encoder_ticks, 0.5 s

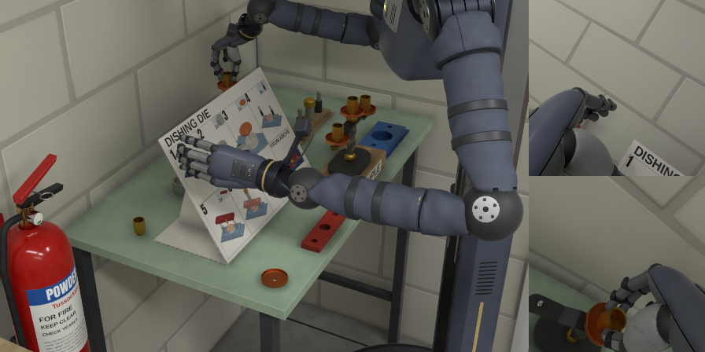R joints -9 33 16 107 15 -73 35, 443 -490 174, 0 1 -100, 79 -61 0, 19, tips 13 29 124, 24 62 125, 6 64 125, -10 40 62, -21 40 55. L joints -9 41 -23 113 19 7 82, 476 133 303, 36 -91 -18, -90 -29 -32, 96, tips 15 12 123, 21 -106 124, 4 -106 125, -13 -107 122, -28 -104 102. Torso joints 944. Base. Camera 447 1398 989, -4 -86 -51, -100 6 -2
1946,2423,2228,3265,2218,1219,2442,19,13,29,124,24,62,125,6,64,125,-10,40,62,-21,40,55,1943,2520,1790,3337,2266,2127,2986,96,15,12,123,21,-106,124,4,-106,125,-13,-107,122,-28,-104,102,944,0,0,2048

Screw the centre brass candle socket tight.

2171,2233,2199,3147,1775,875,2880,5,16,37,122,23,56,123,6,59,123,-10,41,57,-21,40,52,1943,2520,1791,3338,2265,2127,2985,96,15,12,123,21,-106,124,4,-106,125,-13,-107,122,-28,-104,102,944,0,0,2048
